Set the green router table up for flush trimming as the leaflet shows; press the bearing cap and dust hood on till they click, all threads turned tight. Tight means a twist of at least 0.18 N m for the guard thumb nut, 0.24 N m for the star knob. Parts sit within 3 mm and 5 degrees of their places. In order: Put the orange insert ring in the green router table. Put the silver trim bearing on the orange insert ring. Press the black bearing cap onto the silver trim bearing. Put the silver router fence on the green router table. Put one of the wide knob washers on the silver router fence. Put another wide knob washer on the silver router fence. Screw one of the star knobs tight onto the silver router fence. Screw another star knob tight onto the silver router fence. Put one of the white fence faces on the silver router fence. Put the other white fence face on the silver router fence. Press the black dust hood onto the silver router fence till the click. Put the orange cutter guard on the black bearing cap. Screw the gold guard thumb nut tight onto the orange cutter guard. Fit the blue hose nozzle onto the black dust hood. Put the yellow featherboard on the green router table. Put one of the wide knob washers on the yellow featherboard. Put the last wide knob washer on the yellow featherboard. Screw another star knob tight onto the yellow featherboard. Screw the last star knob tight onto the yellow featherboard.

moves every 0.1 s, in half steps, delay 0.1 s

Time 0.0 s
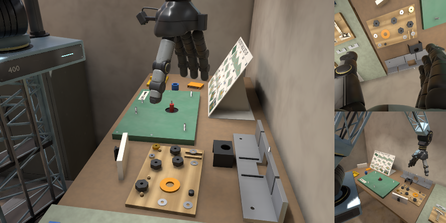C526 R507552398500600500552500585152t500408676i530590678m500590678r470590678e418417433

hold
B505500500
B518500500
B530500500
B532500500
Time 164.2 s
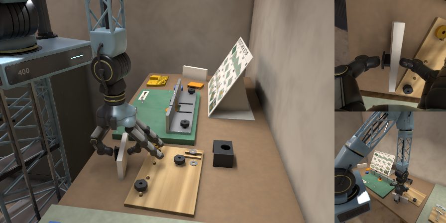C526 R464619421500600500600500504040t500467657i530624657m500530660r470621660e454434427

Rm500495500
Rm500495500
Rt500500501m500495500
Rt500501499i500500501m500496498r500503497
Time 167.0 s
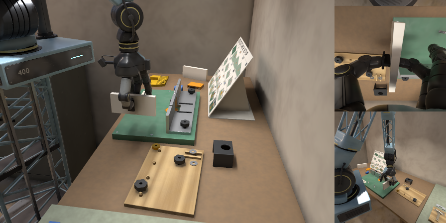C526 R473591454500600499514501599028t500473657i530595677m500523660r470595676e431413443

R534498549503428500500e520512492
R538498547503428500500e522516486
R542500545500426500500e526520481
R543500543500426500500e526522477
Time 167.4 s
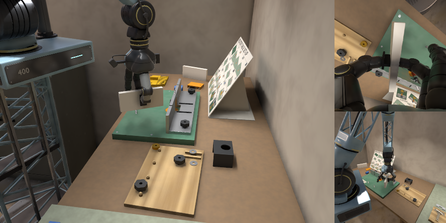C526 R480590464500600500460500592028t500473657i530595677m500523660r470595676e436416443

R544498542501428498500
R549498538501428498500
R552500537501426498500
R555500537501428498500
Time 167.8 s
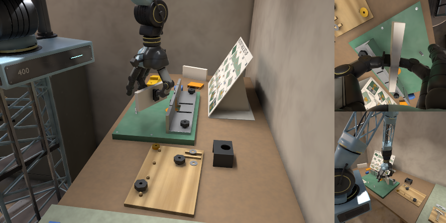C526 R490590473500600500418500557028t500473657i530595677m500523660r470595676e442421438

R554500534501430498500
R543512526500446500500
R523536512500474500500
R505542504501494498500
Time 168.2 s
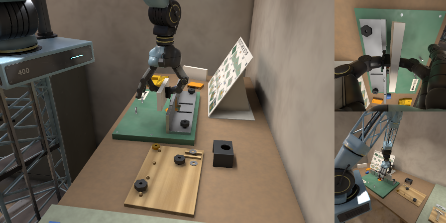C526 R500592479499600500401500516028t500473657i530595677m500523660r470595676e450429432

hold
hold
R498498499
hold
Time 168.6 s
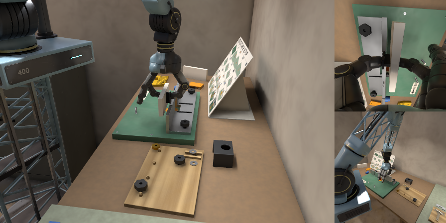C526 R500597480500600500401500515028t500473657i530595677m500523660r470595676e454432432

hold
hold
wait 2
R501498498500498500500
R504500498503498502500
